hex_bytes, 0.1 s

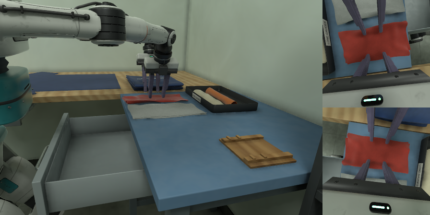R -13 232 893, -11 93 36, 96 1 26, 48. L -39 233 989, 6 97 -25, -97 -1 -26, 49. Base. Camera 1087, 1 31 95, 100 -3 0

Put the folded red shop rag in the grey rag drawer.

7EE7FF82F800800800A087F47F88348008008009E8800800800
